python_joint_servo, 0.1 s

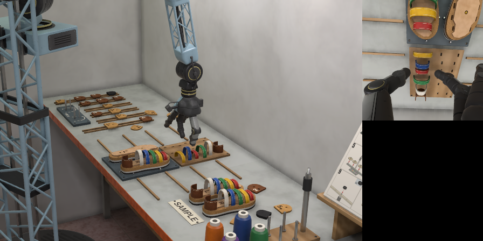R joints 61 65 7 106 -34 12 -90, 399 -479 103, -1 1 -100, 42 91 1, 59, tips 0 -42 176, 30 124 157, 0 40 178, -30 123 159. Torso joints 789. Base. Camera -1354 -1748 1020, 75 56 -36, 60 -80 1
arm.servo_j([1.064, 1.129, 0.129, 1.848, -0.587, 0.214, -1.570])
arm.gripper.move(0.059)
arm.move_thumb(0.000, -0.042, 0.176)
arm.move_index(0.030, 0.124, 0.157)
arm.move_middle(0.000, 0.040, 0.178)
arm.move_ring(-0.030, 0.123, 0.159)
torso.move(0.789)
base.move(0.000, 0.000, 0.000)

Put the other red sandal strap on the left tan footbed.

arm.servo_j([1.034, 1.195, 0.126, 1.752, -0.528, 0.233, -1.611])
arm.gripper.move(0.061)
arm.move_thumb(0.000, -0.043, 0.176)
arm.move_middle(0.000, 0.041, 0.178)
arm.move_ring(-0.030, 0.125, 0.157)
